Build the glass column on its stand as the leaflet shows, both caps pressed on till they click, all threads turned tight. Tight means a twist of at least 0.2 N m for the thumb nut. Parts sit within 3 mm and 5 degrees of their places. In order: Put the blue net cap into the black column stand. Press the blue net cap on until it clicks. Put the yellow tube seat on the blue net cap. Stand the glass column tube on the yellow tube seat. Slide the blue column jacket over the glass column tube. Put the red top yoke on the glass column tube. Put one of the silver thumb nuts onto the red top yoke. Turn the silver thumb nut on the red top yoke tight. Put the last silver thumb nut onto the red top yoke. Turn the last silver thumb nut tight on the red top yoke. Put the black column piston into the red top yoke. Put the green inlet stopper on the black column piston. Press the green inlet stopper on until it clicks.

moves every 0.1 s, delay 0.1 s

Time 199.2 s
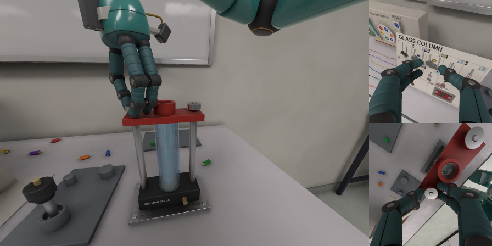C521 R479512304500600500575500433025t500479645i512521646m488520647e546467334 L367488269456553572585500552031t500525645i512476647m488477646e392451152 E458521

Rt500505500i500495500m500495500
Rt500500499i500495500m500498500
Rt500502499i500499499
Rt500508497i500496498m500494498
Rt500515495i500492497m500490496
Rt500518493i500488496m500487495
hold
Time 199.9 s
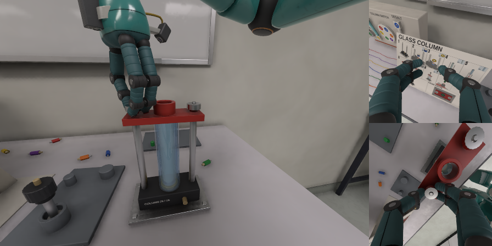C521 R479512304500600500574500433017t500482645i512516646m488517647e546467334 L367488269456553572585500552031t500525645i512476647m488477646e392451152 E458521

Rm500487495
R500500500500504500500t500513495i500491497m500489496
R500500500500524500500t500511496i500493498m500491497
R501500500500546500500
R501500500500557500500m500490497
